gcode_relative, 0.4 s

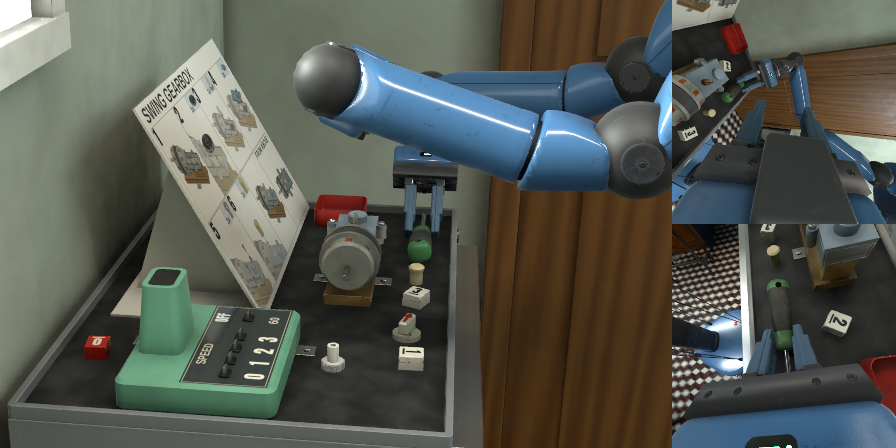R 577 -188 22, -6 70 -71, 100 8 0, 26. L 620 13 259, -8 -94 -32, -37 -27 89, 52. Base. Camera 428 1333 596, 17 -92 -35, -98 -18 2

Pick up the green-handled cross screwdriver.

T1 G91 G1 X0.6 Y0.1 Z10.2 A0.0 B0.0 C0.0 S0.2
T2 G91 G1 X-2.5 Y-22.9 Z-22.3
